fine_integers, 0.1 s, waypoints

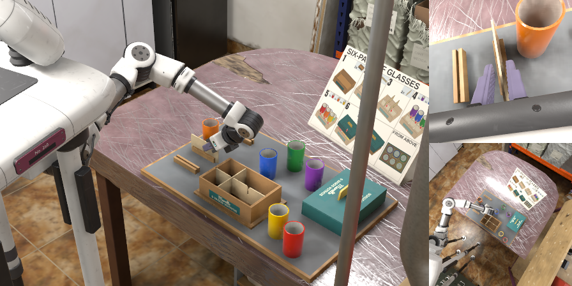R 701 -153 70, 19 71 -68, 97 -25 1, 18. Base. Camera -666 -967 1175, 71 41 -57, 50 -87 -1
70076,-15342,6981,-19802,-15345,-8734,1777,0,0,0

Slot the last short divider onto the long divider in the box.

70016,-15339,6921,-19842,-15205,-8747,309,21,-32,0
